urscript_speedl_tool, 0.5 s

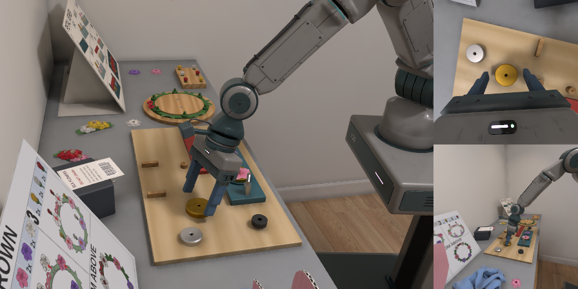R 1 542 711, -28 94 -18, -54 0 84, 76. Camera 586, 3 50 86, 100 -7 0

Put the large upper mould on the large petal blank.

speedl(in_tool([-0.007, -0.001, 0.022, 0.00, 0.00, 0.00]), a=5)
rq_move(78)
